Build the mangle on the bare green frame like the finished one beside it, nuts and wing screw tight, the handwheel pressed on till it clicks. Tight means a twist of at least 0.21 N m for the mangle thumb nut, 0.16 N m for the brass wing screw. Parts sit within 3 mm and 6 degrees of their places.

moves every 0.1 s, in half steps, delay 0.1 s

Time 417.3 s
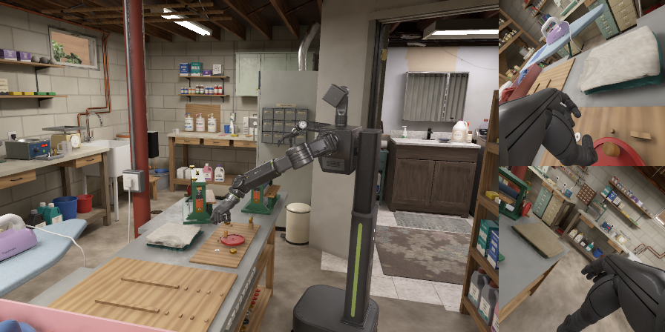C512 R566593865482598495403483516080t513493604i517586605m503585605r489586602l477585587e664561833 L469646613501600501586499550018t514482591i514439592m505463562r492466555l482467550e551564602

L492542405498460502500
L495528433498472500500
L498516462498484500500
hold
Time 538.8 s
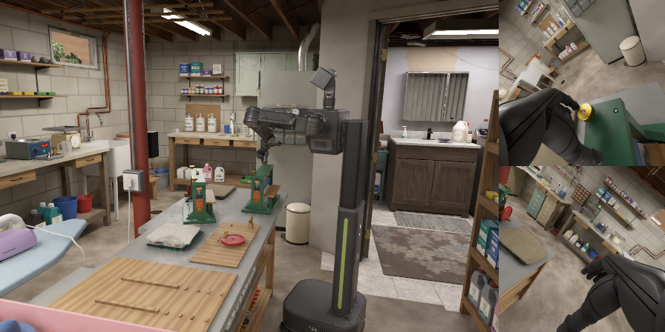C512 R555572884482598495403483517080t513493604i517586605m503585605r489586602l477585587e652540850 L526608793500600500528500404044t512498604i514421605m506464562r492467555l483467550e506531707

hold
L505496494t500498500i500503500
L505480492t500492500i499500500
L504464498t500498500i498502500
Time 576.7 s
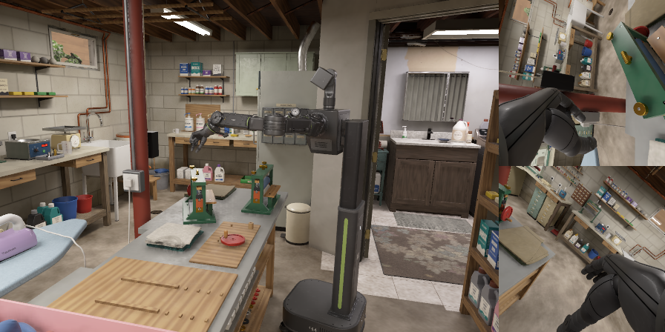C512 R554572884482598496403483517080t513493604i517586605m503585605r489586602l477585587e652539851 L433571674459586470565504424017t512481605i513440605m505463562r492466555l482467550e527534628

hold
hold
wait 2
B500501506
B499504518
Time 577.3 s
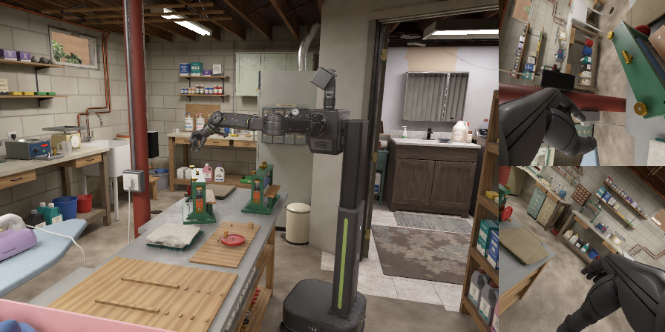C512 R554572884482598496403483517080t513493604i517586605m503585605r489586602l477585587e652539851 L433571674460586470566504425017t512481605i513440605m505463562r492466555l482467550e527534628

B498507531
B497510542
B496512553
B495513562
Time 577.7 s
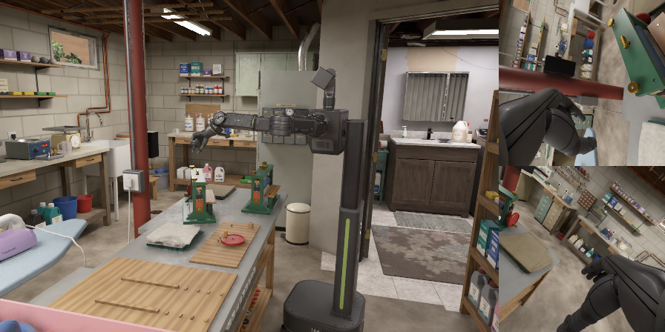C512 R540572875482598494402483509080t513493604i517586605m503585605r489586602l477585587e640539850 L437570656462586466572504431017t512481605i513440605m505463562r492466555l482467550e535534618

B495514568
B494516572
B494517575
B494516576
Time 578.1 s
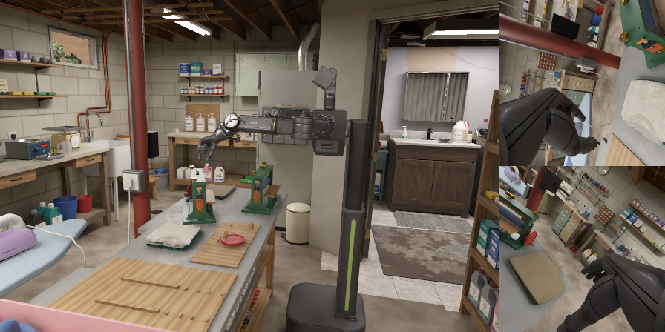C512 R510572849484598490402483489080t513493604i517586605m503585605r489586602l477585587e613539845 L453571614470586460584504446017t512481605i513440605m505463562r492466555l482467550e557534596

B494516574
B495515570
B495514564
B496512556
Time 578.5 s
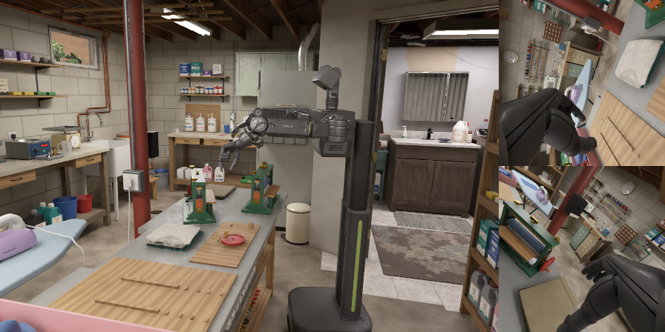C512 R484572813486598487407483467080t513493604i517586605m503585605r489586602l477585587e585539833 L481571571480586454594504467017t512481605i513440605m505463562r492466555l482467550e586534578

B497510545
B498507534
B498505522
B499502510
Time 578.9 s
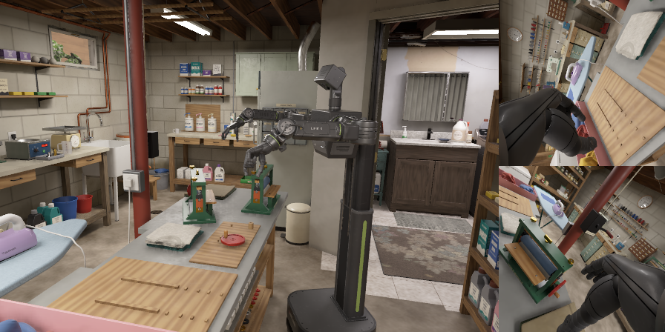C512 R472572788488598486413483454080t513493604i517586605m503585605r489586602l477585587e569539822 L504571548486587452598505480017t512481605i513440605m505463562r492466555l482467550e606534570

B501501507
B502502516
B504504530
B505506543
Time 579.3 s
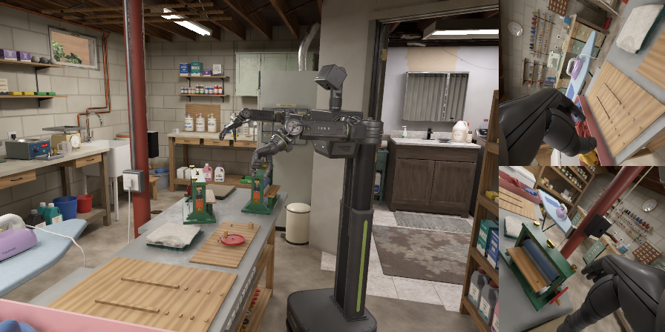C512 R468572782489598485415482451080t513493604i517586605m503585605r489586602l477585587e564539819 L509570544488586451599504484017t512481605i513440605m505463562r492466555l482467550e611534568

B507508553
B507510562
B508511568
B509511573
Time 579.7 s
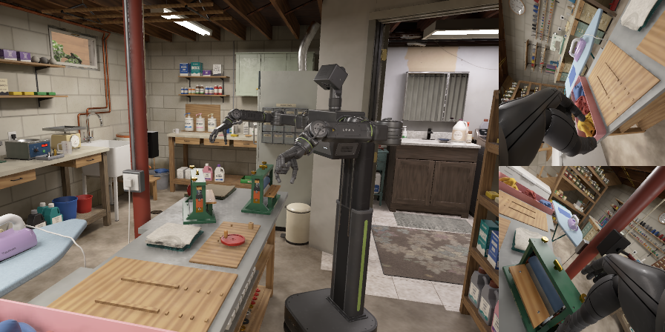C512 R455572753491598483423483438080t513493604i517586605m503585605r489586602l477585587e544539805 L533571524496586450600504500017t512481605i513440605m505463562r492466555l482467550e630534564

B509511575
B508511574
B508511571
B508510566
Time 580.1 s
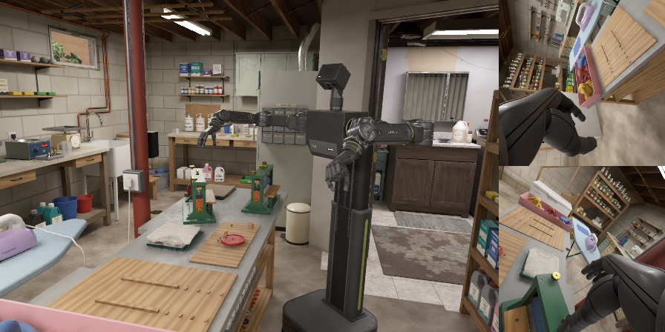C512 R445572709495598482439483423080t513493604i517586605m503585605r489586602l477585587e520539779 L572571503508586450597504522017t512481605i513440605m505463562r492466555l482467550e658534564

B507509558
B506508549
B505506538
B503503525
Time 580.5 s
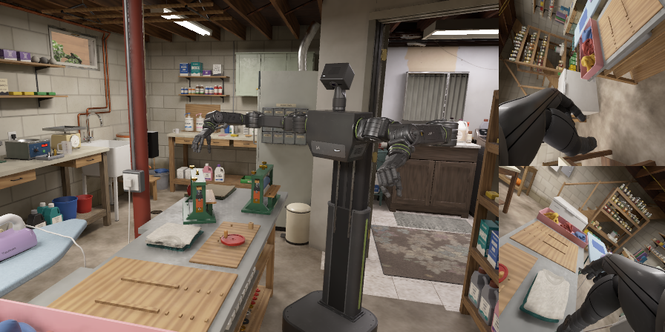C512 R444572672499598481454483413080t513493604i517586605m503585605r489586602l477585587e506539755 L607571492516586452592504539017t512481605i513440605m505463562r492466555l482467550e679534568

B501501512
hold
hold
hold
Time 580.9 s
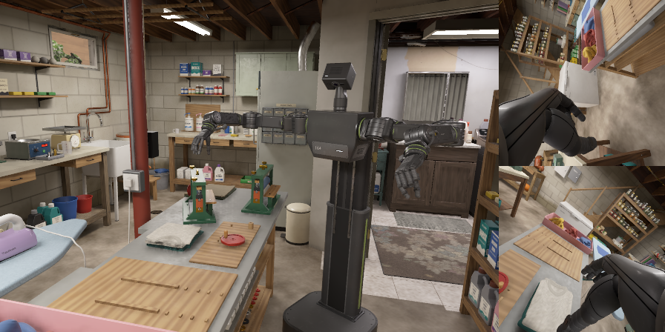C512 R445572662499598481458483411080t513493604i517586605m503585605r489586602l477585587e503539748 L616571491519586453590504544017t512481605i513440605m505463562r492466555l482467550e685534570

hold
hold
hold
hold
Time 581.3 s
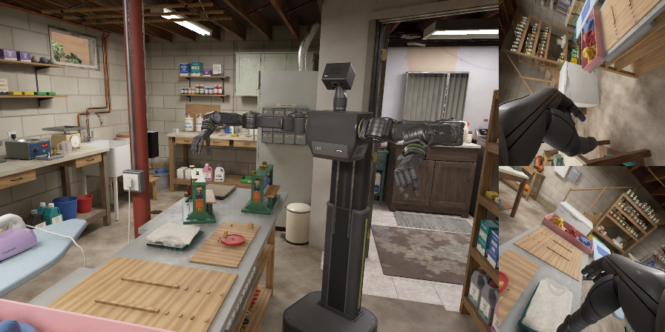C512 R445572663500598481458483411080t513493604i517586605m503585605r489586602l477585587e502539748 L616571491519586453590504544017t512481605i513440605m505463562r492466555l482467550e685534570

hold
Rl500498501
Rt500496499i500505498m500503499
Rt500487494i500514493m500511496r500506498l500501500
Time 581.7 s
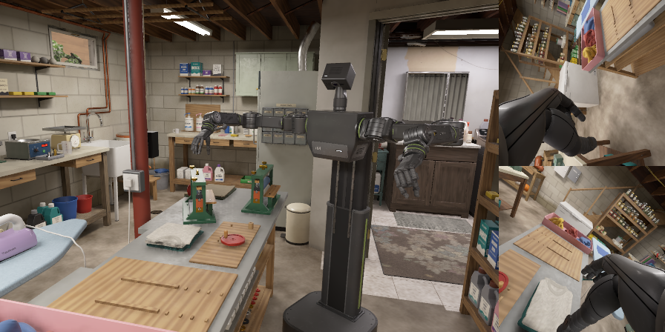C512 R445572663499598481458483411080t513493604i517586605m503585605r489586602l477585587e503539748 L616571491519586453590504544017t512481605i513440605m505463562r492466555l482467550e685534570

Rt499481489i500519488m500516492r501512495l499509495
Rt498481487i500518488m500521488r501520489l498517488
Rt498488490i500512491m500516490l498517485
Rm500509493r500510493l499511489
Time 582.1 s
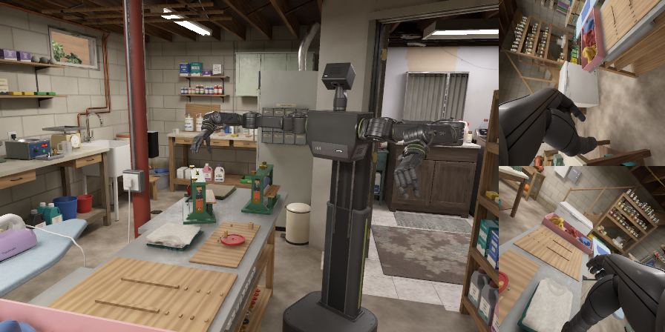C512 R445572663499598481458483411081t512475595i517604595m503601598r490598597l476593583e502539748 L616571491519586453590504544017t512481605i513440605m505463562r492466555l482467550e685534570

Rr500506495
Rt502499499l499503496
R504506496500498500500t502500500i500498501r500501499
R516528482502494500500t502504503i500496503m500498501
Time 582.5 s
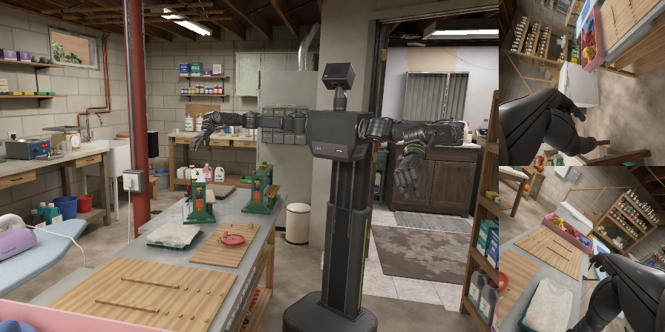C512 R445572663499598481458483411081t511469589i518610590m503610591r490610589l475602574e502539748 L616571491519586453590504544017t512481605i513440605m505463562r492466555l482467550e685534570

R530554465504486500500t501501501i500499501m501500500
R542582450506480503500t500505504i500497502m500498501l500502498
R551602439506476503500t500499499i500501499m500499501
R556614432508472503500t500499499
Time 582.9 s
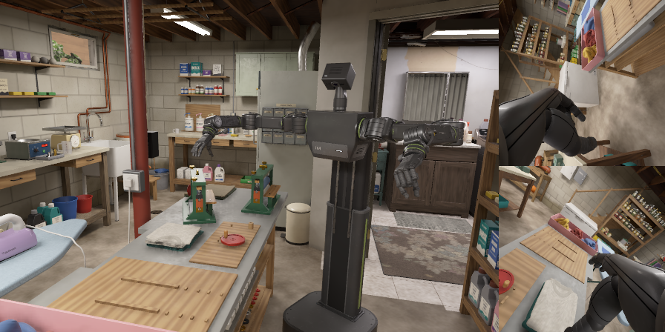C512 R449579658500599483464484408081t513472591i517607592m504610591r490610589l475603573e501541746 L616571491519586453590504544017t512481605i513440605m505463562r492466555l482467550e685534570

R560620428508472503500
R562620428508470503500
R562622428508470503500t500499500
R562622428508470503500e478542423
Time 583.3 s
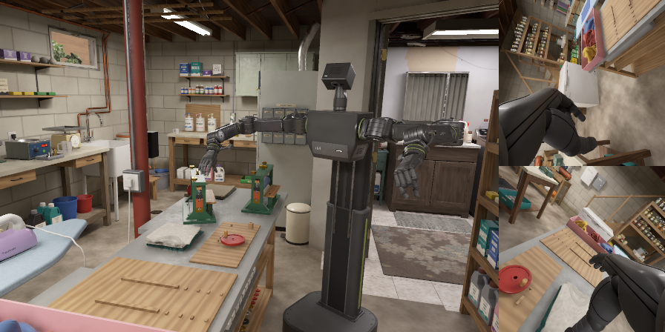C512 R458598647501599488479488403081t513471591i517608591m503609592r490610589l475604572e498546738 L616571491519586453590504544017t512481605i513440605m505463562r492466555l482467550e685534570

R562622428508470503500
R562622428508470503500
R562622428508472503500
R560622428508472503500
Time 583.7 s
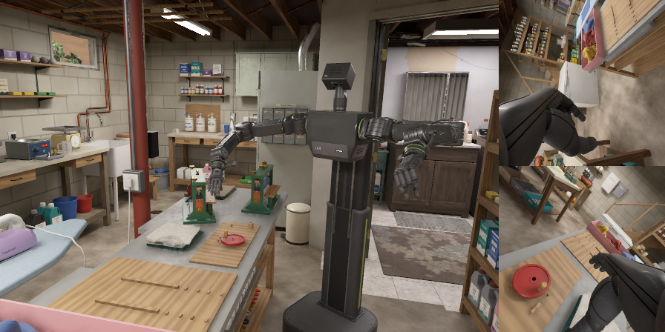C512 R467618635502600493496493400081t513470591i517608591m503609592r490610589l475604572e495553726 L616571491519586453590504544017t512481605i513440605m505463562r492466555l482467550e685534570

R560620428508472503500
R558614432508472503500
R553604439506474503500e523562404
R546586451504480502500
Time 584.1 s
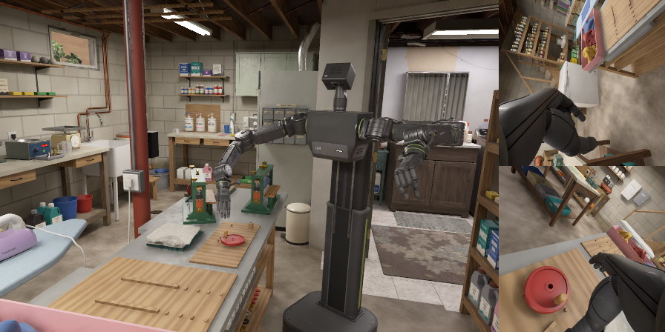C512 R477638623501600498512497401081t513470591i517608591m503609592r490610589l475604572e496565710 L616571491519586453590504544017t512481605i513440605m505463562r492466555l482467550e685535570

R534564463504484502500
R522538478
hold
hold
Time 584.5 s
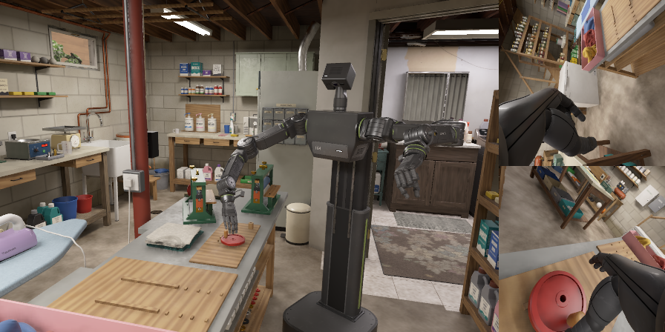C512 R482650616501600500521500402081t513470591i517608591m503609592r490610589l475604572e499572699 L616571491519586453590504544017t512481605i513440605m505463562r492466555l482467550e685535570

hold
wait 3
R498498504
hold
hold
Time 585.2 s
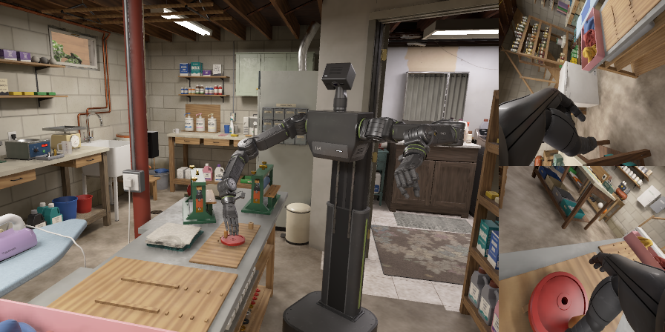C512 R483651615500600500522500403081t513470591i517608591m503609592r490610589l475604572e499572699 L616571491519586453590504544017t512481605i513440605m505463562r492466555l482467550e685535570

hold
hold
R502498502498490500500
R502498502498482500500
R502498502500474500500
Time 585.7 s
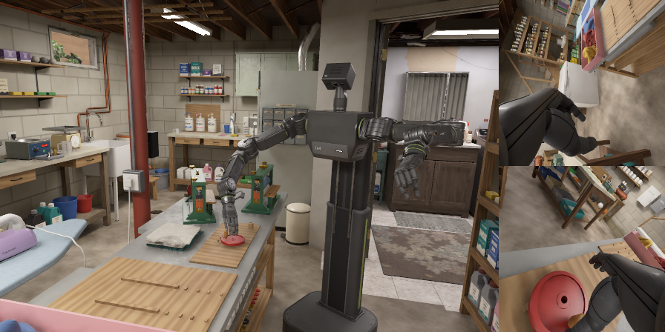C512 R483651616500600500523500403081t513470591i517608591m503609592r490610589l475604572e499572699 L616571491519586453590504544017t512481605i513440605m505463562r492466555l482467550e685535570

R500498502500472500500
R502498500500472500500
R502498502500476500500
R502498502
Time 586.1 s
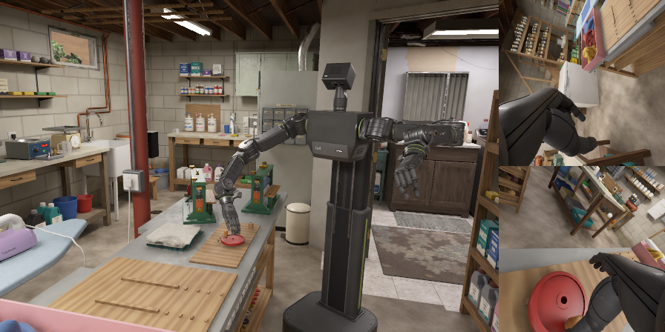C512 R483651615500600500536500407081t513470591i517608591m503609592r490610589l475604572e501574696 L616571491519586453590504544017t512481605i513440605m505463562r492466555l482467550e685534570

R502498502500492500500
hold
hold
hold
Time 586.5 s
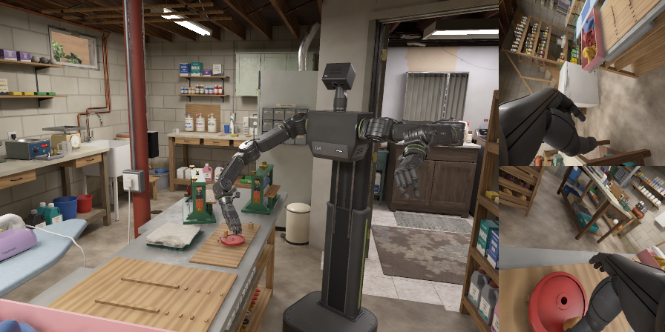C512 R483651615500600500544500410081t513470591i517608591m503609592r490610589l475604572e501574694 L616571491519586453590504544017t512481605i513440605m505463562r492466555l482467550e685535570

R500520502
R500540502
R502554500
R502558500
R502550500
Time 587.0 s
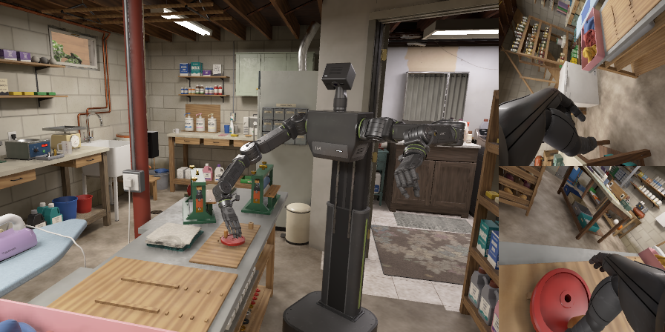C512 R483656615500600500544500410081t513470591i517608591m503609592r490610589l475604572e504577691 L616571491519586453590504544017t512481605i513440605m505463562r492466555l482467550e685535570

R502540502
R502524502
hold
R502504504
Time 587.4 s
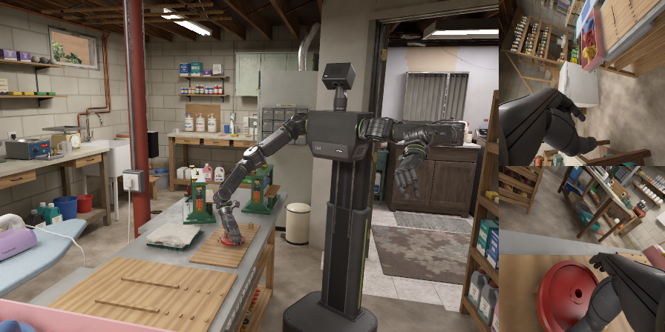C512 R483663615500600500544500410081t513470591i517608591m503609592r490610589l475604572e508581686 L616571491519586453590504544017t512481605i513440605m505463562r492466555l482467550e685535570

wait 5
R502498504
hold
hold
hold
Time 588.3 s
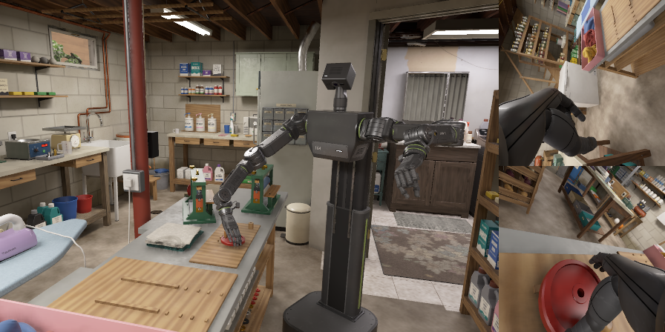C512 R483664615500600500544500410081t513470591i517608591m503609592r490610589l475604572e508582686 L616571491519586453590504544017t512481605i513440605m505463562r492466555l482467550e685535570

Rt500502502i500497502m500498502r500497502l501497503
Rt500505504i500495504m500496504r500495504l501496505
Rm500496504l501496504
Ri500496504m500495504r500496504l501497503
Ri500495504m500495504r500495504l501496504
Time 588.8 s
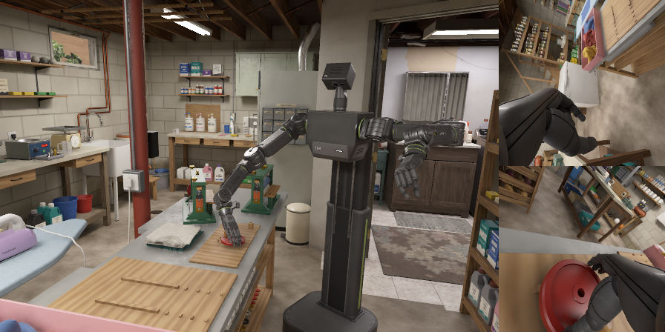C512 R483664615500600500544500410081t513474594i517604595m503605596r490605593l476600576e508582686 L616571491519586453590504544017t512481605i513440605m505463562r492466555l482467550e685535570

Rt500502501i500494504m500494504r500495504
Rt500503502i500493505m500494504r500494504l500496504
Rt500503502i500494503m500494503r500494504l500495504
Rt500499500i500499500m500494503r500494503
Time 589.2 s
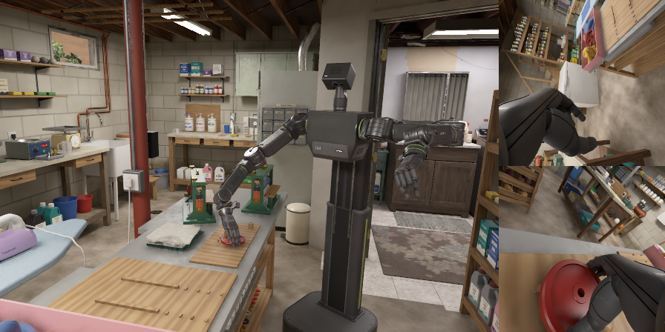C512 R483664615500600500544500410081t513476595i517599599m503598601r490599598l477595580e508582686 L616571491519586453590504544017t512481605i513440605m505463562r492466555l482467550e685535570

Rt500498498m500495503r500494503l500496503
Rt500504502i500494503m500499500r500494503l500495504
Rt500514507i500489505m500498500
Rt500523509i500486505m500497500
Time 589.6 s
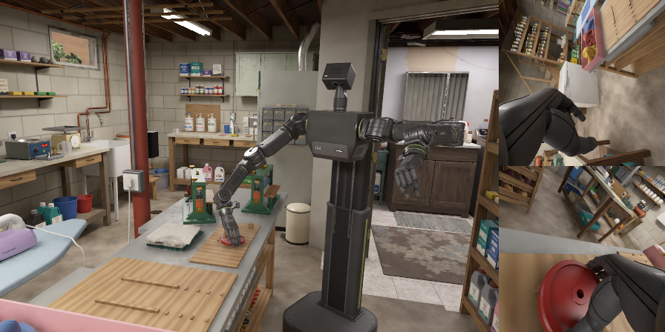C512 R483664615500600500544500410081t513476596i517597600m503595603r490591601l477590585e508582686 L616571491519586453590504544017t512481605i513440605m505463562r492466555l482467550e685535570

Rt500522507i500484505m500494501r500496501
R502498504t499520506m500493501r500494502
R502490504
R502480504
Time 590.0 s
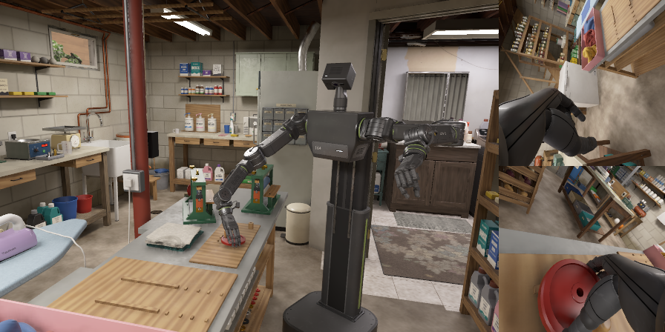C512 R483663615500600501544500410081t514480599i518597600m503596602r490592602l477587586e508582686 L616571491519586453590504544017t512481605i513440605m505463562r492466555l482467550e685534570

R502462502
R502446502t496518505i499483505m501493501r500493502e471468529
R502436502
R502438504
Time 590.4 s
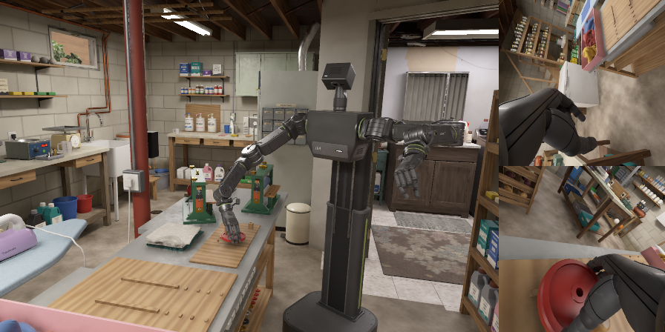C512 R483658615500600500544500410081t514480599i518597600m503596602r489592602l477587586e505579690 L616571491519586453590504544017t512481605i513440605m505463562r492466555l482467550e685535570

R502456504
R502474504
Rt496517505r501493502
hold
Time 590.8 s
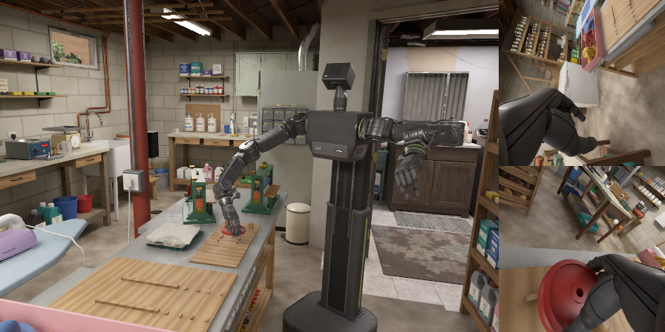C512 R483651615500600500544500410081t514480599i518597600m503595602r489591602l477587586e501575694 L616571491519586453590504544017t512481605i513440605m505463562r492466555l482467550e685535570

hold
hold
R489470489
R477440475t496517504m501493501
R462406460
